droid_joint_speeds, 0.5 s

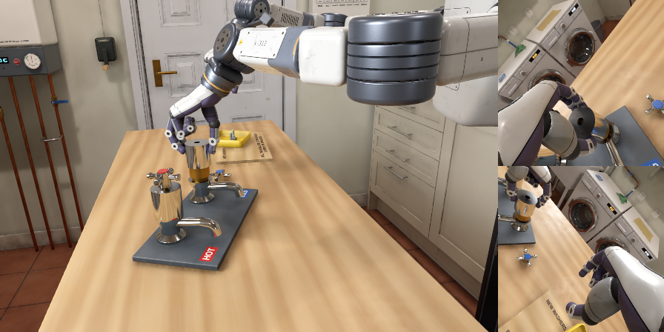R joints 89 33 -77 84 81 -66 11, 650 -84 202, 0 0 -100, 76 65 0, 30, tips 15 15 124, 15 77 125, 6 44 74, -10 40 66, -22 39 60. L joints 88 44 -89 95 60 -64 53, 652 182 131, 1 -3 -100, -100 8 -1, 45, tips 15 -13 124, 23 -74 125, 7 -74 125, -10 -42 56, -22 -42 51. Torso joints 714. Base. Camera 412 912 368, 17 -92 -35, -99 -16 -4

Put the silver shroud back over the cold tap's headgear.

[0.00, 0.00, 0.00, 0.00, 0.00, 0.00, 0.00, 0.69, 0.000, 0.000, 0.000, 0.000, 0.000, 0.000, 0.000, 0.000, 0.000, 0.000, 0.000, 0.000, 0.000, 0.000, 0.000, -0.04, 0.00, -0.01, -0.01, -0.04, 0.04, 0.02, 0.68, 0.000, 0.000, 0.000, 0.000, 0.000, 0.000, 0.000, 0.000, 0.000, 0.000, 0.000, 0.000, 0.000, 0.000, 0.000, 0.000, 0.000, 0.000, 0.000]
